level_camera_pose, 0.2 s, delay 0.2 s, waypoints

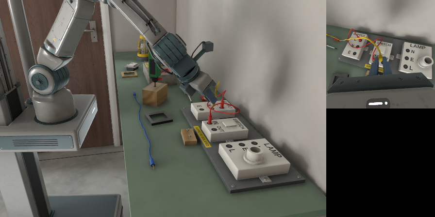R 144 324 755, 58 75 34, 50 1 -87, 11. Base. Camera 482, 0 43 90, 100 1 0
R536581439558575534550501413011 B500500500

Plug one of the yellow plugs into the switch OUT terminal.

R538596439564571531543500410000
